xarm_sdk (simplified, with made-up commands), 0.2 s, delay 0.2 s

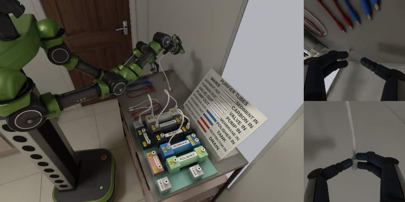R 794 330 1254, 48 85 -22, -54 48 69, 6, tips 0 -12 127, 12 11 130, -12 12 130. L 675 429 961, 35 -49 -80, 45 84 -32, 26, tips 0 22 129, 12 -21 131, -12 -21 131. Base. Camera 491 -695 1757, 9 71 -70, 99 -12 1
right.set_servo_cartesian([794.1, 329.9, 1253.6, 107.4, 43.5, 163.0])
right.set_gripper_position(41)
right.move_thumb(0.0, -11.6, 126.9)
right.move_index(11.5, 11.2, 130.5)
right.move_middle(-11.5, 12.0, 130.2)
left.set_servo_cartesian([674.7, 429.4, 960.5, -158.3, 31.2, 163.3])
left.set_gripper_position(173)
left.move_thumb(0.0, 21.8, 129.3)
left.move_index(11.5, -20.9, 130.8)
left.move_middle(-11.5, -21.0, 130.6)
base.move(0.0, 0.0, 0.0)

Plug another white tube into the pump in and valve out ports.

right.set_servo_cartesian([793.2, 330.0, 1243.2, 107.4, 43.5, 163.0])
right.set_gripper_position(0)
right.move_thumb(0.0, -1.0, 121.1)
right.move_index(11.5, 1.1, 125.1)
right.move_middle(-11.5, 1.9, 124.8)
left.set_servo_cartesian([674.6, 429.4, 960.5, -158.4, 31.3, 163.2])
left.set_gripper_position(175)
left.move_thumb(0.0, 21.7, 129.6)
left.move_index(11.5, -20.7, 131.0)
left.move_middle(-11.5, -21.3, 130.8)
base.move(0.0, 0.1, 0.0)
